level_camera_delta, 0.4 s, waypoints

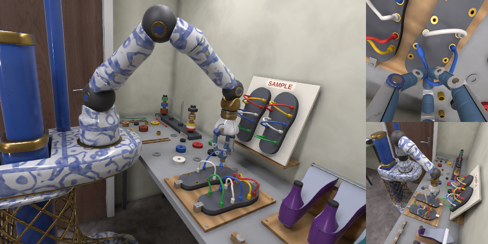R 187 338 718, 1 100 0, -45 1 89, 0, tips 0 -8 148, 6 5 149, -5 5 148. Base. Camera 451, 3 29 96, 100 -9 0

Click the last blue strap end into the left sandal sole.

R497496499500500500560t500540467i458474449m541474451 B500500500
